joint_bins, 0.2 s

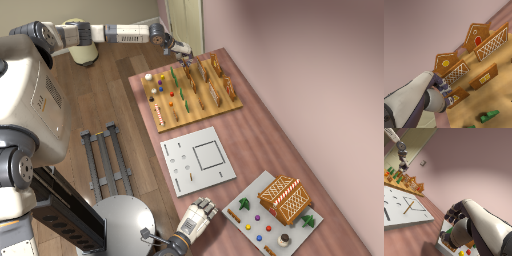R joints -3 51 -26 95 -27 25 66, 490 -227 111, 46 49 -74, 52 53 67, 30, tips 15 24 124, 21 69 126, 4 69 125, -12 70 122, -27 72 109. L joints 10 57 -19 79 52 -42 10, 542 515 79, 1 0 -100, -99 -10 -1, 1, tips 16 -40 124, 22 -57 125, 5 -56 124, -10 -40 66, -22 -39 59. Torso joints 890. Base. Camera 463 -589 1070, 4 59 -81, 98 -16 -7

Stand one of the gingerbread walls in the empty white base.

128 128 128 128 128 128 128 80 128 128 128 128 128 128 128 128 128 128 128 128 128 128 128 128 132 130 134 130 123 131 0 128 128 128 128 128 128 128 128 128 128 128 128 128 128 128 128 128 128 128
